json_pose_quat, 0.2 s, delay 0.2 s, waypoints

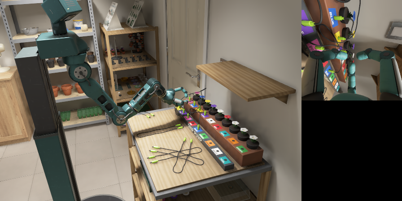R 669 43 168, 94 -18 -30, 18 -49 85, 26, tips 0 -21 136, 19 11 136, -19 11 137. Base. Camera 115 -1185 808, 23 87 -43, 96 -28 -5
{"arm": {"position": [0.669, 0.043, 0.168], "rotation": [0.357, 0.725, 0.354, 0.471], "gripper": 0.026, "thumb": [0.000, -0.021, 0.136], "index": [0.019, 0.011, 0.136], "middle": [-0.019, 0.011, 0.137]}, "base": [0.000, 0.000, 0.000]}

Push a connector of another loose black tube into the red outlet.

{"arm": {"position": [0.652, 0.041, 0.167], "rotation": [0.426, 0.590, 0.550, 0.410], "gripper": 0.027, "middle": [-0.019, 0.010, 0.137]}}
